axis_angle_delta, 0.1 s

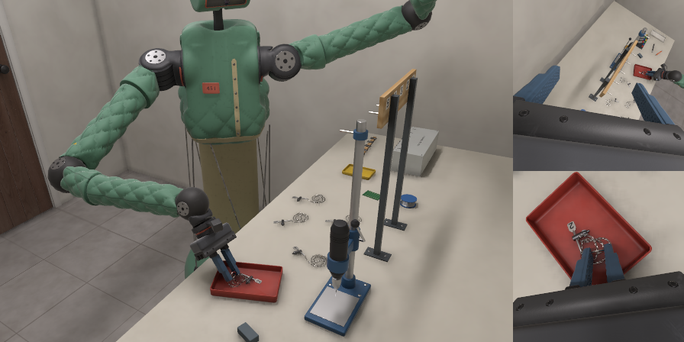R 870 3 25, 44 43 -79, 70 -71 0, 19. L 597 589 680, 72 -17 -67, -23 -97 0, 110. Camera 1718 33 754, -89 5 -46, 7 100 -4

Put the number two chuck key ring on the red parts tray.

right position: 0.0 0.1 0.0; gripper: 3.5
left rotation: 0.73 -0.68 -0.10 0.1
